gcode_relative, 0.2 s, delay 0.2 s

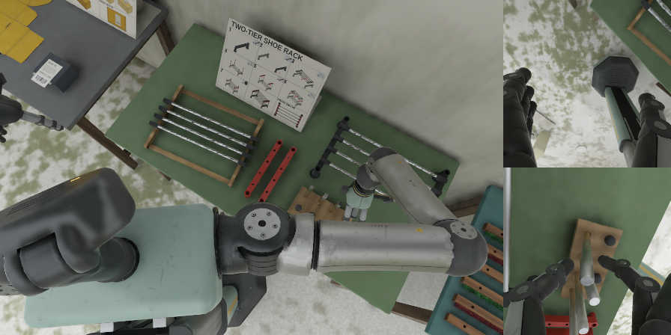R 190 -558 165, -18 -3 -98, -94 29 17, 31, tips 0 -25 145, 23 103 129, 0 24 146, -23 103 129. L 429 361 447, -1 0 -100, 0 -100 0, 126, tips 0 76 145, 23 -74 147, 0 -74 147, -23 -74 147. Base. Camera 25 -219 1260, 29 -1 -96, -8 -100 -1

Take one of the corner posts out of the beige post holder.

T1 G91 G1 X-3.6 Y-1.1 Z-20.9 A0.0 B0.0 C0.0 S29.9
T1 M100 (thumb) 0.0 1.1 0.1
T1 M100 (middle) 0.0 -1.8 0.0
